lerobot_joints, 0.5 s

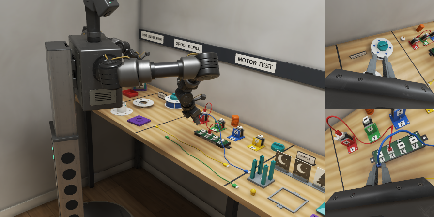R joints 99 21 -125 115 -43 -36 -13, 552 -116 898, 51 20 -83, 17 -98 -13, 12. L joints 104 84 -120 129 -28 -27 -78, 510 406 993, 74 -20 -65, -26 -96 0, 18. Torso joints 749. Base. Camera -230 -1497 1615, 36 85 -38, 93 -38 3
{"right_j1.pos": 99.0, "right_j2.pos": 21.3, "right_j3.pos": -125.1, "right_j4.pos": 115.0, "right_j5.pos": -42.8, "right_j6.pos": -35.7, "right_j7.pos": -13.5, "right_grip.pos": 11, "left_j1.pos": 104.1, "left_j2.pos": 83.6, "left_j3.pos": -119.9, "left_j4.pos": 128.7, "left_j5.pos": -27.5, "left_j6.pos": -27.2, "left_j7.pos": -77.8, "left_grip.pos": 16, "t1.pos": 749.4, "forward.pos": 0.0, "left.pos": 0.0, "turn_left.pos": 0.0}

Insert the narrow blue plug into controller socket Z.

{"right_j1.pos": 90.0, "right_j2.pos": 22.9, "right_j3.pos": -124.5, "right_j4.pos": 110.5, "right_j5.pos": -32.2, "right_j6.pos": -47.7, "right_j7.pos": -37.5, "right_grip.pos": 0, "left_j1.pos": 104.1, "left_j2.pos": 83.6, "left_j3.pos": -119.9, "left_j4.pos": 128.8, "left_j5.pos": -27.5, "left_j6.pos": -27.2, "left_j7.pos": -77.8, "left_grip.pos": 16, "t1.pos": 749.7, "forward.pos": 0.1, "left.pos": 0.0, "turn_left.pos": 0.0}
